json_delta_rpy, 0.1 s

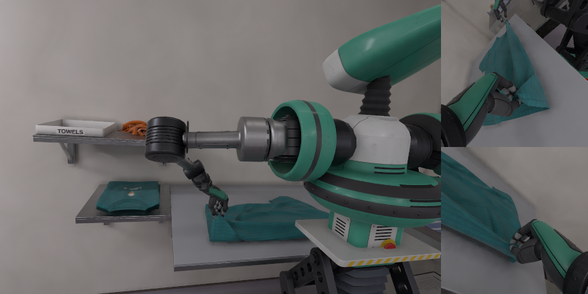R 297 -285 900, 21 0 -98, 98 -1 21, 0, tips 15 45 121, 20 58 125, 4 58 124, -12 54 122, -27 56 109. L 366 292 906, 9 0 -100, -10 99 -1, 1, tips 17 -42 123, 24 -57 126, 5 -57 126, -13 -51 122, -28 -52 109. Base. Camera -495 517 1354, 95 -24 -19, -23 -97 9

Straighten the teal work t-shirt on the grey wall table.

{"right": {"position": {"x": 1.8, "y": -0.5, "z": 2.4}, "rotation": {"roll": -0.2, "pitch": -0.1, "yaw": 0.0}}, "left": {"position": {"x": 1.3, "y": 0.2, "z": 2.5}, "rotation": {"roll": 0.0, "pitch": -0.1, "yaw": 0.1}, "grip": 0.00}}
